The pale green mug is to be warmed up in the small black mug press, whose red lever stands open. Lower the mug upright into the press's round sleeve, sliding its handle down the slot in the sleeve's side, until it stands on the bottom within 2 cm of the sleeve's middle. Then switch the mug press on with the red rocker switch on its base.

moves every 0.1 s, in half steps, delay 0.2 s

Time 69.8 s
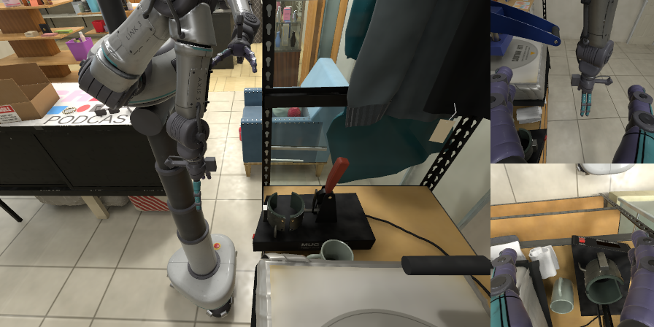C541 R470606348500600500503500600083t500450596i508549597m492549597e476510364 L491549390483521404401497517083t500550596i508451597m492451597e483522482

hold
R510496503498496499500t500504500i500496500m500496500 L494500506
R525492509497492496500t500507500i500493500m500493500 L487500516
R544488515496488491500t500510500i500490500m500490500 L481498522
R564484520494482490500t500510500i500490500m500490500 L479498525
R574480519494480490500t500509500i500490500m500490500e482480488 L482500524
R573480509495482488500t500507500i500489500m500489500e497494530 L485500519
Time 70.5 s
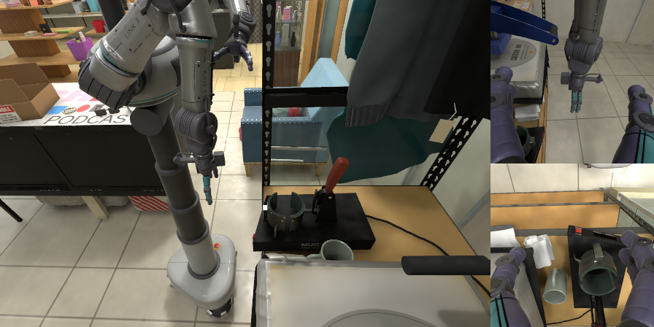C541 R480604351505600497494503600067t500460596i508539597m492539597e473507364 L488548394483521404401497517083t500550596i508451597m492451597e481522486

R567484503494482490500t500506500i500489500m500489500 L487500516
R574484502494482490500t500505500i500489500m500489500 L485500519
R589480497493480487500t500506500i500489500m500489500 L482500524
R595480489493478487500t500507500i500490500m500490500e517526530 L479500525
R598482481494480490500t500508499i500495499m500495499e520530513 L480498523
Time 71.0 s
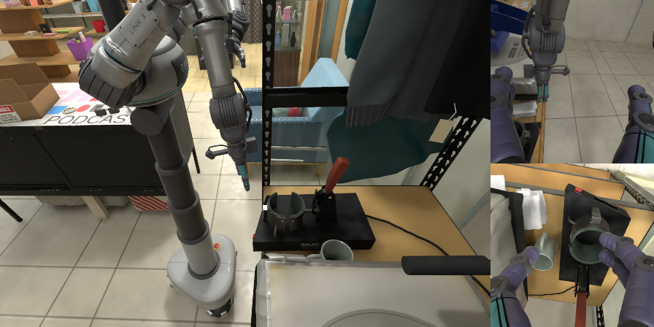C541 R501599352516598493477510597042t500470597i508523597m492523597e475509377 L484549400483521404401497517083t500550596i508451597m492451597e478522492

R598482477494482490500t500508499i500496499m500496499 L481498522
R595482473494482490500t500505500 L482500520
R595484468494482490500t500505500 L487500516
R595484466495482488500t500505500
R588486465494484490500t500505499i500496500m500496500
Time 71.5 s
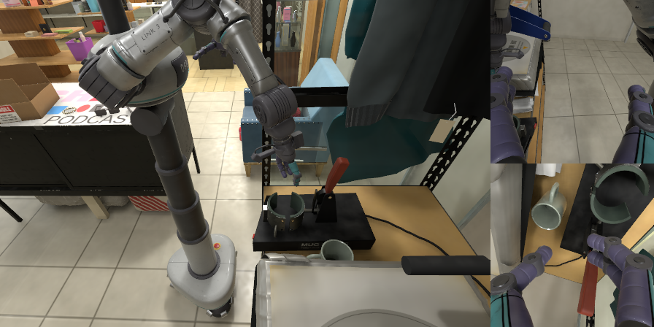C541 R527594345526596492462518591025t500480596i508516596m492516596e482519377 L479548405483521404401497517083t500550596i508451597m492451597e473522498

R581486465496486491500t500512496i500490497m500490497
R565490474497490494500t500502500i500499500m500499500
R544492483497494494500t500498501i500503501m500503501
R524494490497496496500t500495502
hold
